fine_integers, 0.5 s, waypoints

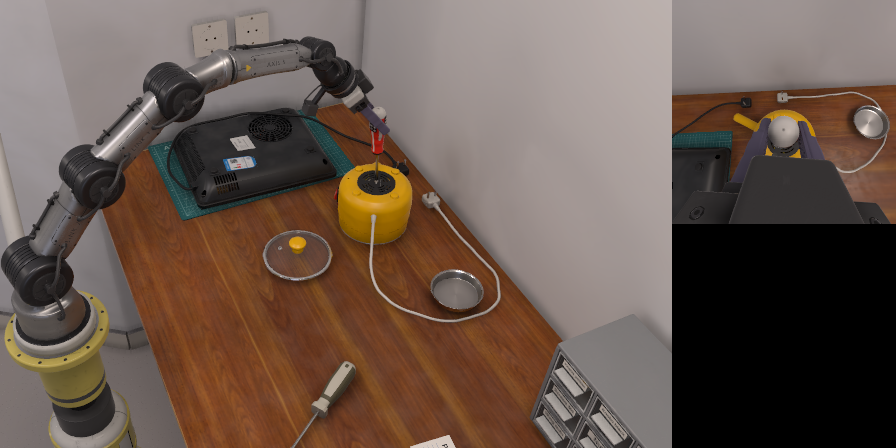R 703 137 1033, 61 -1 -79, -12 -99 -7, 33. Camera 56 -957 1934, 33 65 -69, 90 -42 3
70283,13710,103256,-29388,2092,-9989,3258

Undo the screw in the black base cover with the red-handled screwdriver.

70258,13856,103075,-26865,-7637,-8845,0
